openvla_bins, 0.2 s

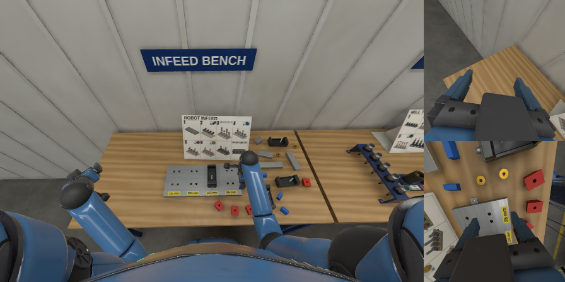R 156 212 833, 0 60 80, -1 80 -60, 72. L -517 137 632, -56 -9 82, 68 -61 40, 94. Base. Camera 911, 0 -61 -80

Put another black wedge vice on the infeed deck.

148 130 119 128 162 171 195 128 128 128 128 128 128 255 128 128 128
